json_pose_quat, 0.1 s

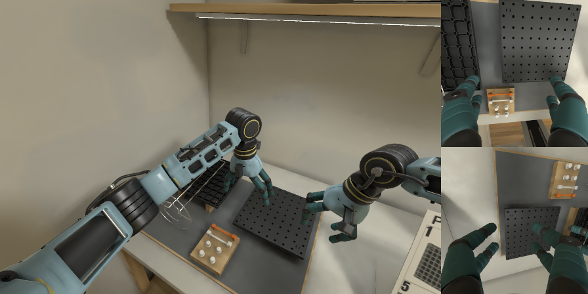R 522 -80 1038, 7 26 -96, 14 95 27, 55, tips 19 -36 131, 19 35 131, -19 35 131, -19 -35 131. L 578 117 1025, 3 -12 -99, -17 -98 11, 112, tips 19 64 131, 19 -64 131, -19 -64 131, -19 64 131. Base. Head 21 34. Camera 138 32 1484, 77 30 -57, 36 -93 0
{"right": {"position": [0.522, -0.080, 1.038], "rotation": [0.028, 0.073, 0.988, 0.132], "gripper": 0.055, "thumb": [0.019, -0.036, 0.131], "index": [0.019, 0.035, 0.131], "middle": [-0.019, 0.035, 0.131], "ring": [-0.019, -0.035, 0.131]}, "left": {"position": [0.578, 0.117, 1.025], "rotation": [0.059, 0.994, -0.086, 0.019], "gripper": 0.112, "thumb": [0.019, 0.064, 0.131], "index": [0.019, -0.064, 0.131], "middle": [-0.019, -0.064, 0.131], "ring": [-0.019, 0.064, 0.131]}, "base": [0.000, 0.000, 0.000], "head": [0.369, 0.599]}

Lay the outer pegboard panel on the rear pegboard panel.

{"right": {"position": [0.551, -0.063, 1.006], "rotation": [0.038, 0.081, 0.985, 0.148], "index": [0.019, 0.036, 0.131], "middle": [-0.019, 0.036, 0.131], "ring": [-0.019, -0.036, 0.131]}, "left": {"position": [0.582, 0.098, 1.002], "rotation": [0.066, 0.993, -0.090, 0.023]}, "head": [0.368, 0.600]}
